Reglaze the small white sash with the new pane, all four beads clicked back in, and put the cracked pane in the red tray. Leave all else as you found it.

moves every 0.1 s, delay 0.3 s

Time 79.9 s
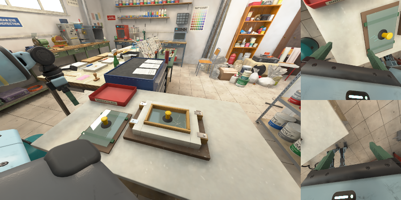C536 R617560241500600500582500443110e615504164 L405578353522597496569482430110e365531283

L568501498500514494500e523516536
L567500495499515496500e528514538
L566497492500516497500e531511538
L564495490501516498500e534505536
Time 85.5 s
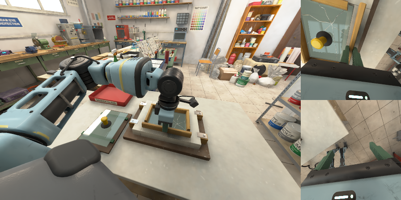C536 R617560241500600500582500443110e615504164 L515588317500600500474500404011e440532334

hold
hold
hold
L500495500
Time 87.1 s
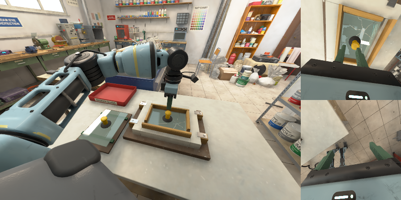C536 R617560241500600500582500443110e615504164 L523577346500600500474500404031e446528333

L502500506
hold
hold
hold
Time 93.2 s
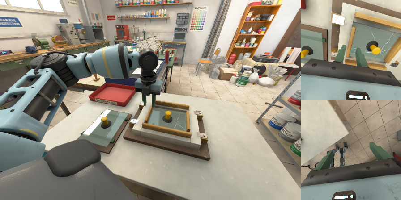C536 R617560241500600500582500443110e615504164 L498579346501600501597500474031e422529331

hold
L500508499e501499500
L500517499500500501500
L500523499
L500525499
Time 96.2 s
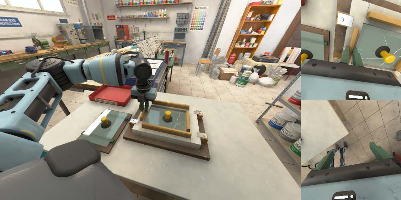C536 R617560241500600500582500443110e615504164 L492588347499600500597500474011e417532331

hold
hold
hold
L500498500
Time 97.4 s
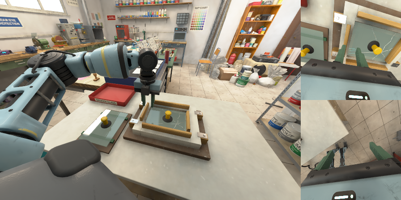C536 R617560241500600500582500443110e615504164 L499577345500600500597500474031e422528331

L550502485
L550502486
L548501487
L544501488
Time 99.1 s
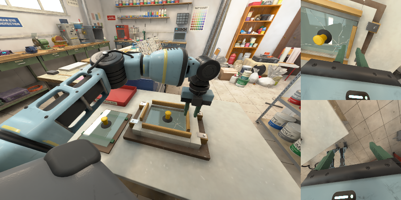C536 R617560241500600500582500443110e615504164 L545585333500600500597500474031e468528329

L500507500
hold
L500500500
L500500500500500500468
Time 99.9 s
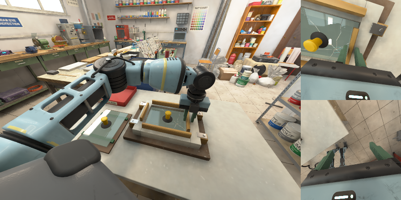C536 R617560241500600500582500443110e615504164 L545591333500600500597500474012e468532330

hold
L500497500
L500493500
L501488499
L500488499
L504491499
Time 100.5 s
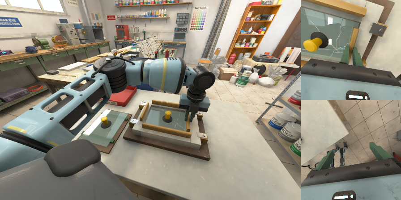C536 R617560241500600500582500443110e615504164 L545590333500600500597500474011e468531330

L510495498e510495495
L513500496
L512503497
L508505498
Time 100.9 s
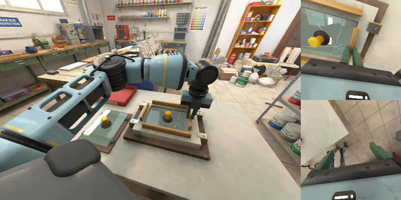C536 R617560241500600500582500443110e615504164 L547586333500600500597500474011e469530329

L503505499
L500505500
hold
hold
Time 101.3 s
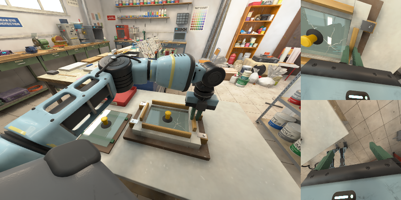C536 R617560241500600500582500443110e615504164 L551587332500600500597500474011e473530327

hold
hold
L500501500500500500520
hold
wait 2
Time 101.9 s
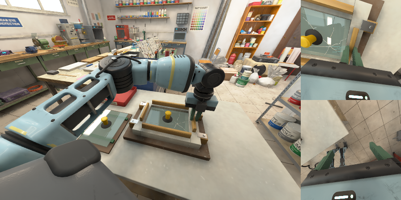C536 R617560241500600500582500443110e615504164 L551588332500600500597500474011e474530327

L500498500
L500490500
L499480500500500500523
L491473503502500499500
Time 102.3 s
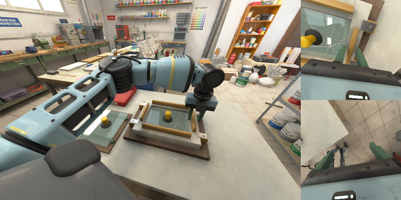C536 R617560241500600500582500443110e615504164 L551588332500600500597500474031e473530327

L480472507504500499500
L466481511507500498500e463483508
L456492515510500498500e453488510
L454498516510500498500e450494509
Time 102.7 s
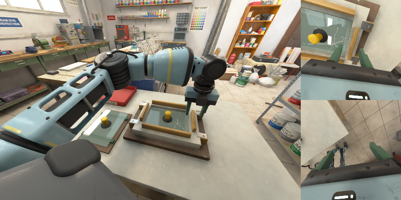C536 R617560241500600500582500443110e615504164 L547578333501600503597500474054e468525328

L458498514509500497500e452496506
L469499510507500498500e465496502
L479499507504500499500e478500501
L490499503502500500500e489499500
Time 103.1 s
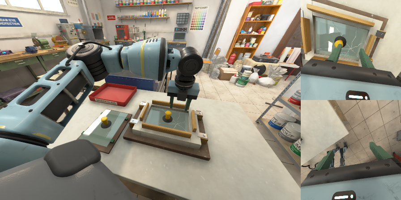C536 R617560241500600500582500443110e615504164 L530576339505599516597499474054e453522331

L497500501e498500500
hold
hold
hold
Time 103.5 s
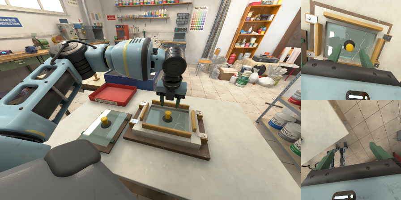C536 R617560241500600500582500443110e615504164 L522575341507597522597499474054e441521332

hold
L500510499
L499521499
L498528499
L499529499
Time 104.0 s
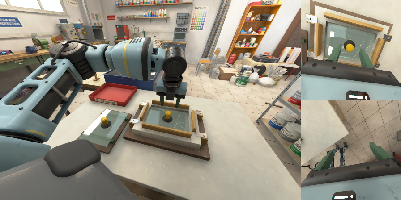C536 R617560241500600500582500443110e615504164 L522575341506597522597499474054e441522332

L499525499500500501500
L500517499e502504501
L501508500
L500503500
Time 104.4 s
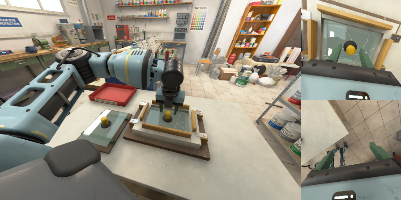C536 R617560241500600500582500443110e615504164 L521586341506597522597500474054e441526333

hold
L500500500500500500460
L500500500500500500460
L500500500500500500460
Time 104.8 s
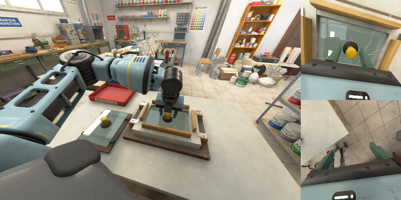C536 R617560241500600500582500443110e615504164 L521591341505597522597500474054e442527333

L500500500500500500462
hold
hold
L500498500
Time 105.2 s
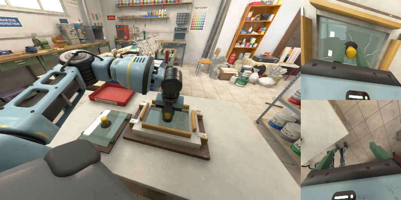C536 R617560241500600500582500443110e615504164 L521591341505597522597500474029e442527333

L500492500
L500483500
L500473500
L498465501
L490466508
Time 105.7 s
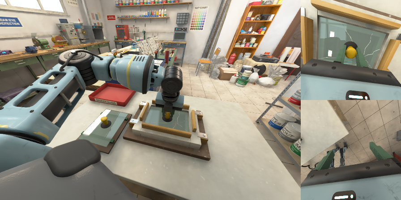C536 R617560241500600500582500443110e615504164 L521589341505598522597501474029e442527333

L480471516e479488496
L469483525
L462494531500499500500
L459501534500499500500
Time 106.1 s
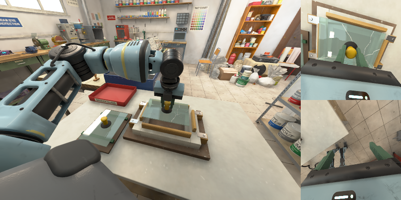C536 R617560241500600500582500443110e614504164 L518575343505597522597501474029e439522332

L459500534e466507495
L459499533
L459499533
L459500533
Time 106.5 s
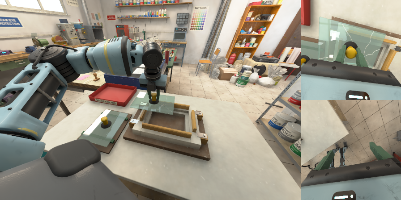C536 R617560241500600500582500443110e615504164 L500573358506598521597500474029e421525330

L459500533500499500500
L460500533e480505493
L460500533501499500500e483503493
L460499533e487504495
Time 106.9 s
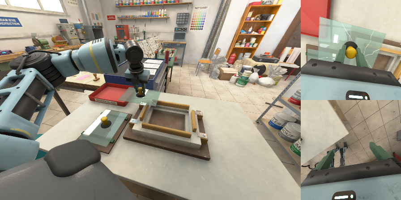C536 R617560241500600500582500443110e615504164 L484573371506598521597500475029e412528328

L459500533e489506496
L459499534e492505497
L459500533e496504499
L459500532e499502500
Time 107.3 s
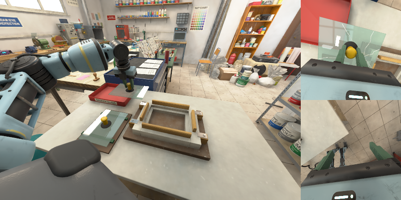C536 R617560241500600500582500443110e615504164 L464574388506597522597500475029e403531325

L460499533e504499502
L460500533
L462502532500499500500
L468511527
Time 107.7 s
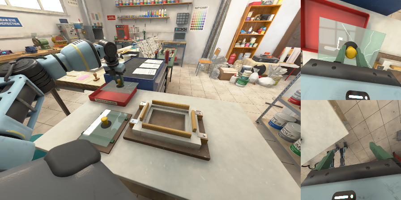C536 R617560241500600500582500443110e615504164 L445574402506597521597500475029e403532325

L476520521501499501500
L487522512
L496518504
L501510500
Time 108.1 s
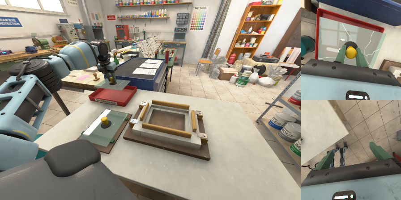C536 R617560241500600500582500443110e615504164 L432578413506598521597499476029e407533327

hold
L501498500
hold
hold
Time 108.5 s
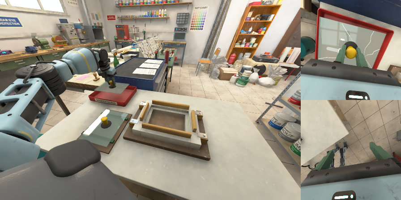C536 R617560241500600500582500443110e615504164 L430585415505597522597500477029e408537328

hold
L503505496500501500500
L505512492500502500500
L503518492
L503522494500501499500
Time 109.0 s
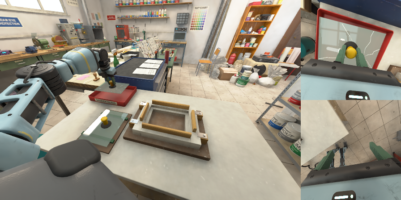C536 R617560241500600500582500443110e615504164 L430585415505597522597500477029e408537328

L502522497e496505500
L501519499e500503501
L500512500
L500509499
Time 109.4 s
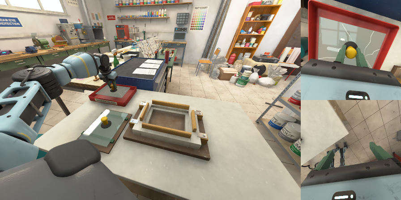C536 R617560241500600500582500443110e615504164 L431594412506597522597500474029e404540327

L500507499
L500505500
hold
hold
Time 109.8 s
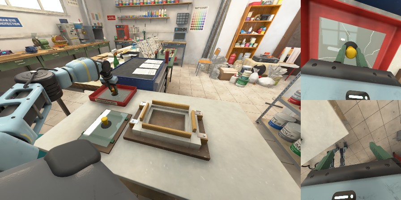C536 R617561241500600500582500443110e615504164 L432600412506597522597500474029e404542327

hold
L500499500500500500500
hold
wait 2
L500500500500500500525
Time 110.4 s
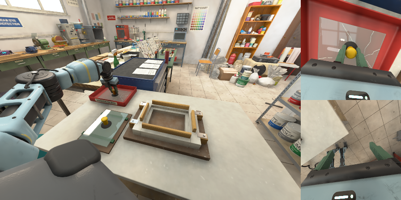C536 R617560241500600500582500443110e615504164 L432600412506597522597500474029e404542327

hold
hold
hold
L500497500
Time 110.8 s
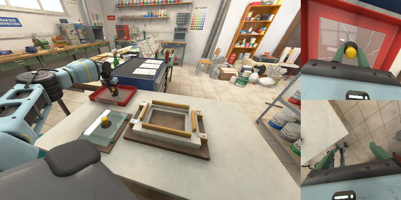C536 R617560241500600500582500443110e615504164 L432600413506597522597500475052e404542327

L500489500
L499478499
L499466499
L500460498499501500500
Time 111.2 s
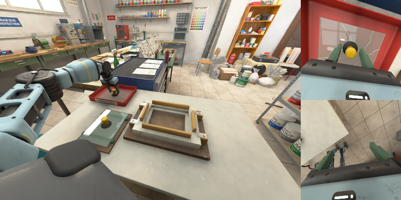C536 R617560241500600500582500443110e615504164 L432599412506597522597500475054e404542327

L502459493499504500500
L503468482499509502500
L504483466499520503500
L506496454498528504500e466503479
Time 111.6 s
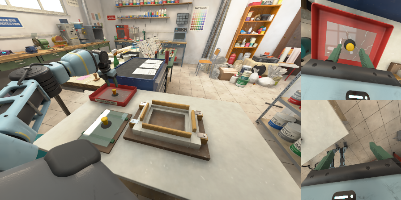C536 R617560241500600500582500443110e615504164 L432584412506597521596500473054e404538327

L507501448497531504500e467506478
L508503446497532505500e472508480
L508504445497532505500
L507503445497532504500
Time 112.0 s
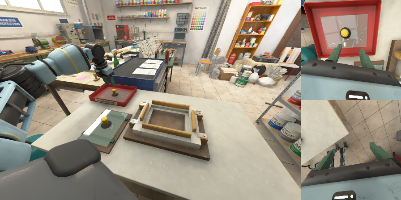C536 R617560241500600500582500443110e615504164 L434578396508598517583504444054e395537321

L507503444496532504500
L507504444496532505500
L507504446496532505500
L507503446496532505500
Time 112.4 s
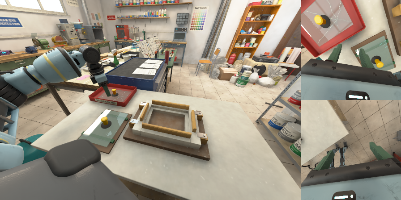C536 R617560241500600500582500443110e615504164 L437579372508599510547506412054e383541312

L507503448497530504500
L506503455497526503500
L504503467497520503500
L503502479498513502500
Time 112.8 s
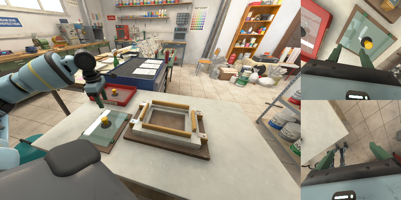C536 R617560241500600500582500443110e615504164 L441580346503600503495503400054e376545304

L501501490
L500500497499501500500
hold
hold
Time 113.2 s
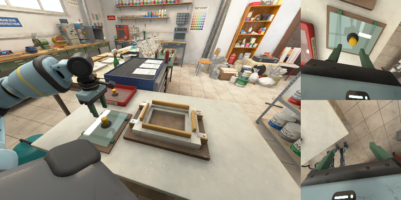C536 R617560241500600500582500443110e615504164 L442580336500600501475501403054e374546303

hold
L502507499
L503515498500501500500
L503521497
L503524497500501500500
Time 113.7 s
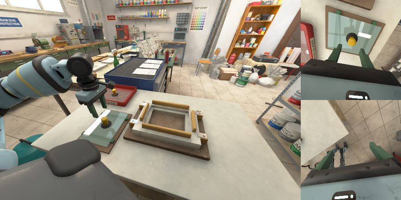C536 R617560241500600500582500443110e615504164 L442580336500600500475500403054e375546303

L502524497
L501522499
L500517500
L500512500
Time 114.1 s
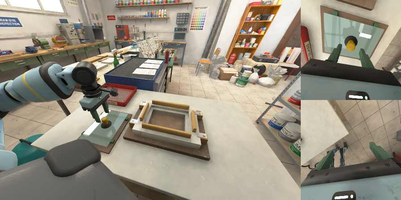C536 R617560241500600500582500443110e615504164 L443590334500600500473500404054e374547302

L500506500
hold
hold
L500500500500500500460
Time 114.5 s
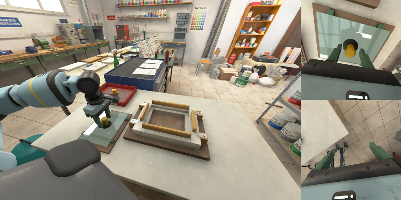C536 R617560241500600500582500443110e615504164 L443597334500600500473500404054e374547301

L500500500500500500460
L500500500500500500460
L500500500500500500462
hold
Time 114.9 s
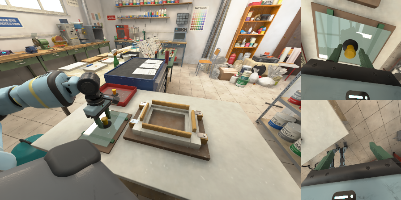C536 R617560241500600500582500443110e615504164 L443597334500600500473500404044e373547301

hold
L500499500
L500493500
L500484500
L501474500
L501466500
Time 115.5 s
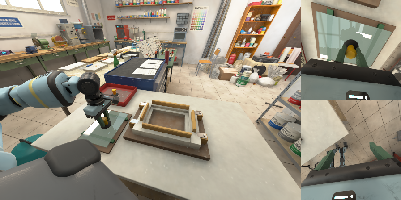C536 R617560241500600500582500443110e615504164 L443597334500600500473500404029e373547301

L503461500
L507461500
L513470501500495500500
L518482501500489500500
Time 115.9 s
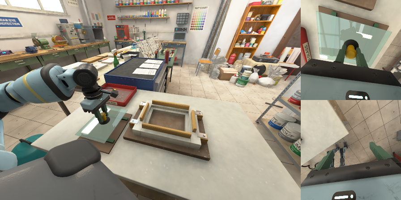C536 R617560241500600500582500443110e615504164 L443587334500600500473500404029e374546302

L522491502500485500500e516487514
L526495502500483499500e517485514
L529497502500482499500
L531498502500482500500
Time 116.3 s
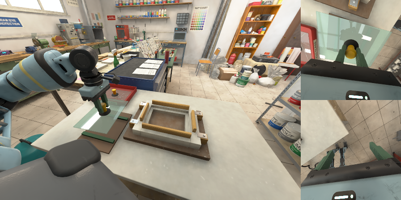C536 R617560241500600500582500443110e615504164 L449574334500600500481500402029e379542308

L532498502500482500500
L532499501500482500500
L532499501500482499500
L531499502500482499500
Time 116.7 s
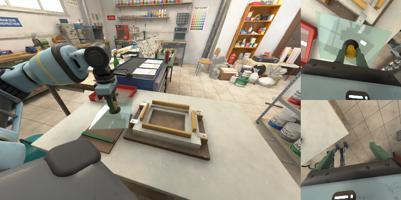C536 R617560241500600500582500443110e615504164 L461573336500600500509500400029e388536316

L531499502499482500500e526486512
L532498502499482500500
L532498502500482500500
L531499501500483500500
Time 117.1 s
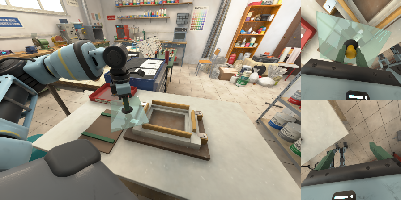C536 R617560241500600500582500443110e615504164 L476573336500600500539500408029e403529324

L531499501500483499500
L531498502500482499500
L532498502500482500500
L532499502500482500500
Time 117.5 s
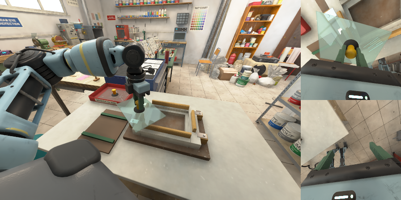C536 R617560241500600500582500443110e615504164 L490573337500600499562500422029e415525329

L531499502500482500500
L531499502500482500500e529490501
L531498501500482500500
L530499501501483500500
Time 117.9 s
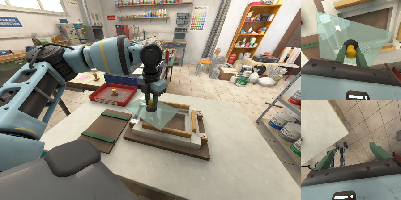C536 R617560241500600500582500443110e615504164 L504573338500600499582500442029e429522331

L525505501500486499500
L519510502500489499500
L511513501500493500500
L505514500
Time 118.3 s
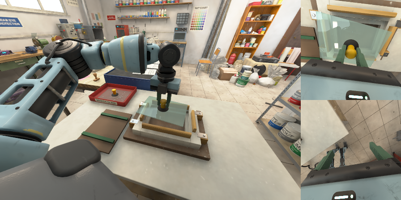C536 R617560241500600500582500443110e615504164 L516573339500600500593500464029e439520331

L501509500
hold
hold
hold
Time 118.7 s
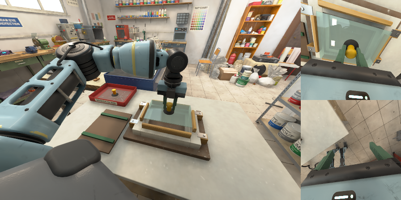C536 R617560241500600500582500443110e615504164 L522579340500600500597500474029e445522332

hold
L499500500
L499503500501500499500
L499505500
L500505500501500499500
L501504500501500499500
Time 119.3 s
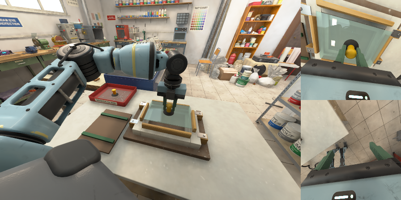C536 R617560241500600500582500443110e615504164 L521580340500600500597500474029e444523332

L501504500501500499500
L501504501501500498500
L501504501501500498500
L500504500501500499500
